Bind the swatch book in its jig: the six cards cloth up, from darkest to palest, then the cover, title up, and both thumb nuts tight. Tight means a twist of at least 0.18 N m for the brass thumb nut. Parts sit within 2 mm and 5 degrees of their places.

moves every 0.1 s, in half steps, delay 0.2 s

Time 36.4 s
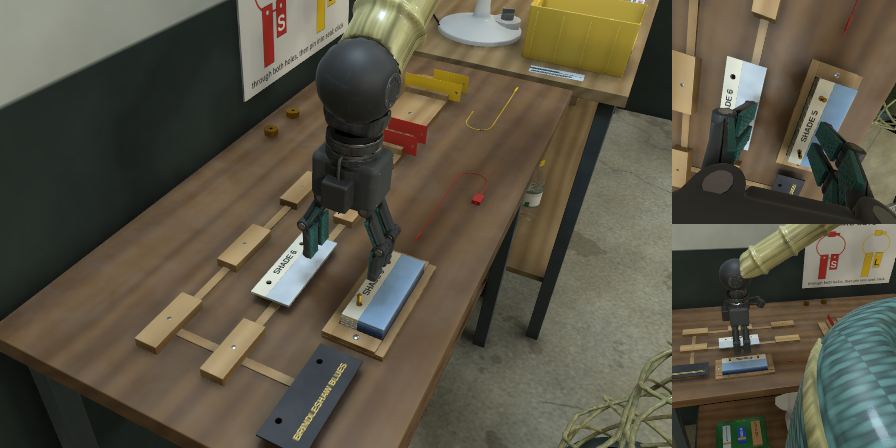C537 R499624403499600501589501454077e564508484

R449514522500498500500e486528500
R469516514e489522500
R486510505
R496502501
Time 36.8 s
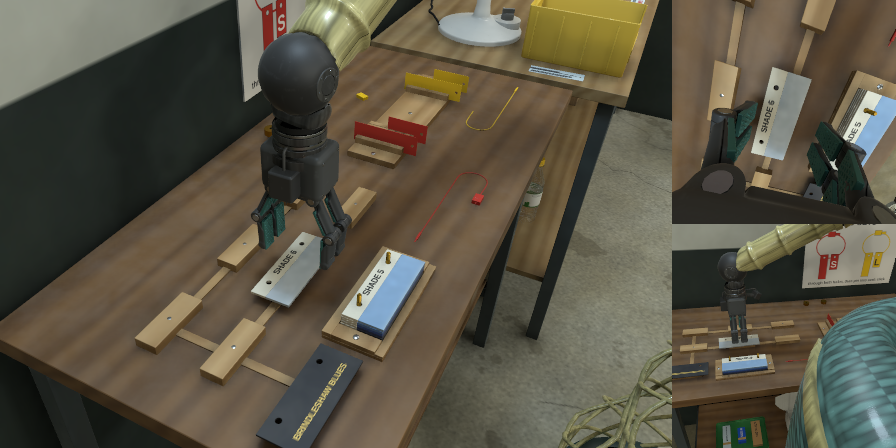C537 R487626408500600500589500455077e561514485

hold
hold
R501516499
R501532499
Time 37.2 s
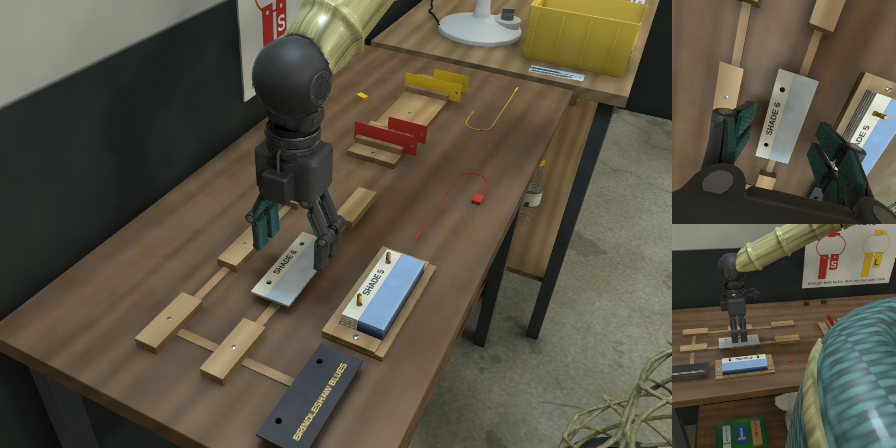C537 R487627408500600500589500455077e561515485

R501536499
R499528499
R500514500
hold
